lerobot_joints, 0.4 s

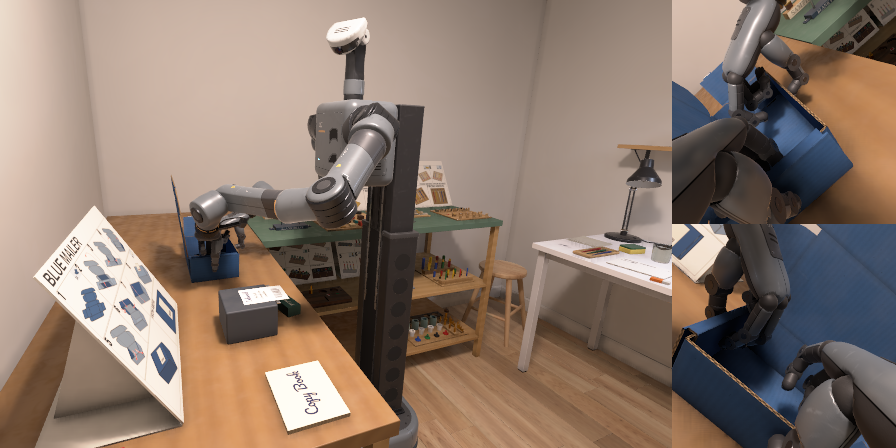R joints -17 16 -39 122 -23 -59 34, 438 -89 53, 17 1 -99, 98 14 17, 28, tips 17 16 108, 27 77 109, 6 44 75, -13 40 66. L joints 39 45 -59 105 77 -55 -38, 481 27 45, 2 0 -100, 3 100 0, 7, tips 18 -36 123, 25 -60 124, 6 -59 122, -14 -43 55. Torso joints 748. Base. Camera 551 1112 452, -37 -89 -25, -93 37 4
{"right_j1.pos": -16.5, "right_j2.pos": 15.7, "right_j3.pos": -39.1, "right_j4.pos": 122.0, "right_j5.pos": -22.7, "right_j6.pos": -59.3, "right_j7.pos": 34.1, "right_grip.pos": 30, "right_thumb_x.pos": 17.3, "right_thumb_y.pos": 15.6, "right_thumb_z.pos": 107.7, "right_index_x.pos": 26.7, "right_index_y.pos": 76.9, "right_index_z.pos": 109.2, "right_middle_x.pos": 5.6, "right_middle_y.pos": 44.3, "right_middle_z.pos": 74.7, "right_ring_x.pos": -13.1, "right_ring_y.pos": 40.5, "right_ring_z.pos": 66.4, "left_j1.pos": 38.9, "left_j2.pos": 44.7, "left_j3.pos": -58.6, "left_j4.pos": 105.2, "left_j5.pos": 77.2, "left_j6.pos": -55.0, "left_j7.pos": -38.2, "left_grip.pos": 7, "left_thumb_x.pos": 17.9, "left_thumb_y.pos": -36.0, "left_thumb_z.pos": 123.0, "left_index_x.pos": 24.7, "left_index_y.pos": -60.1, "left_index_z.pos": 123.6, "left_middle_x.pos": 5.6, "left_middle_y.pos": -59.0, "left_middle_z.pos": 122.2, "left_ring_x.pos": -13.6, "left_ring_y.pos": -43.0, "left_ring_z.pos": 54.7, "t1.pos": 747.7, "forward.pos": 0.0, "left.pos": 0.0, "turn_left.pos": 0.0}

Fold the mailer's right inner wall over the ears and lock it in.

{"right_j1.pos": -15.6, "right_j2.pos": 15.4, "right_j3.pos": -38.7, "right_j4.pos": 121.3, "right_j5.pos": -22.0, "right_j6.pos": -59.5, "right_j7.pos": 33.9, "right_grip.pos": 29, "right_thumb_x.pos": 17.2, "right_thumb_y.pos": 15.4, "right_thumb_z.pos": 107.6, "right_index_x.pos": 26.3, "right_index_y.pos": 77.0, "right_index_z.pos": 109.1, "right_middle_x.pos": 5.6, "right_middle_y.pos": 44.4, "right_middle_z.pos": 74.7, "right_ring_x.pos": -13.2, "right_ring_y.pos": 40.5, "right_ring_z.pos": 66.5, "left_j1.pos": 38.9, "left_j2.pos": 43.9, "left_j3.pos": -58.8, "left_j4.pos": 103.0, "left_j5.pos": 78.8, "left_j6.pos": -55.4, "left_j7.pos": -39.3, "left_grip.pos": 0, "left_thumb_x.pos": 19.8, "left_thumb_y.pos": -60.4, "left_thumb_z.pos": 112.5, "left_index_x.pos": 23.5, "left_index_y.pos": -49.9, "left_index_z.pos": 119.9, "left_middle_x.pos": 5.6, "left_middle_y.pos": -53.5, "left_middle_z.pos": 119.5, "left_ring_x.pos": -13.6, "left_ring_y.pos": -43.0, "left_ring_z.pos": 56.1, "t1.pos": 747.1, "forward.pos": 0.0, "left.pos": 0.0, "turn_left.pos": 0.0}
